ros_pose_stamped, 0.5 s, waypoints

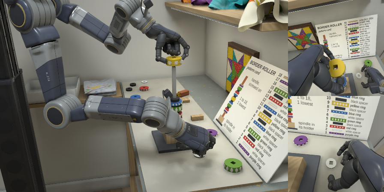R 536 -312 45, 12 45 -88, 97 -26 0, 39, tips 15 10 115, 15 83 116, 6 44 74, -10 40 66, -21 39 60. L 500 -190 305, 11 -43 -89, -97 -25 1, 33, tips 15 -14 112, 16 -79 111, 7 -45 63, -10 -43 56, -22 -42 51. Base. Camera 290 -1111 544, 10 93 -35, 99 -13 -5
right_pose: {position: {x: 0.5364, y: -0.3123, z: 0.0448}, orientation: {x: -0.769, y: -0.591, z: -0.191, w: 0.148}}
right_gripper: {position: 0.0388}
right_thumb: {thumb_x: 0.0151, thumb_y: 0.0096, thumb_z: 0.1150}
right_index: {index_x: 0.0152, index_y: 0.0832, index_z: 0.1155}
right_middle: {middle_x: 0.0065, middle_y: 0.0437, middle_z: 0.0740}
right_ring: {ring_x: -0.0099, ring_y: 0.0399, ring_z: 0.0658}
right_little: {little_x: -0.0215, little_y: 0.0388, little_z: 0.0596}
left_pose: {position: {x: 0.4998, y: -0.1903, z: 0.3054}, orientation: {x: 0.769, y: -0.596, z: 0.179, w: 0.143}}
left_gripper: {position: 0.0333}
left_thumb: {thumb_x: 0.0151, thumb_y: -0.0136, thumb_z: 0.1116}
left_index: {index_x: 0.0156, index_y: -0.0789, index_z: 0.1107}
left_middle: {middle_x: 0.0067, middle_y: -0.0448, middle_z: 0.0628}
left_ring: {ring_x: -0.0104, ring_y: -0.0429, ring_z: 0.0555}
left_little: {little_x: -0.0220, little_y: -0.0418, little_z: 0.0505}
base: {forward: 0.0000, left: 0.0000, turn_left: 0.000}

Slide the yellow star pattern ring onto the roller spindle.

right_pose: {position: {x: 0.5364, y: -0.3124, z: 0.0447}, orientation: {x: -0.769, y: -0.591, z: -0.190, w: 0.148}}
right_gripper: {position: 0.0379}
right_thumb: {thumb_x: 0.0150, thumb_y: 0.0100, thumb_z: 0.1149}
right_index: {index_x: 0.0153, index_y: 0.0832, index_z: 0.1158}
right_middle: {middle_x: 0.0065, middle_y: 0.0437, middle_z: 0.0733}
right_ring: {ring_x: -0.0100, ring_y: 0.0400, ring_z: 0.0657}
right_little: {little_x: -0.0212, little_y: 0.0388, little_z: 0.0596}
left_pose: {position: {x: 0.4999, y: -0.1903, z: 0.2373}, orientation: {x: 0.769, y: -0.596, z: 0.180, w: 0.143}}
left_gripper: {position: 0.0185}
left_thumb: {thumb_x: 0.0153, thumb_y: -0.0196, thumb_z: 0.1107}
left_index: {index_x: 0.0163, index_y: -0.0733, index_z: 0.1095}
left_middle: {middle_x: 0.0067, middle_y: -0.0449, middle_z: 0.0627}
left_ring: {ring_x: -0.0106, ring_y: -0.0432, ring_z: 0.0552}
left_little: {little_x: -0.0215, little_y: -0.0413, little_z: 0.0508}
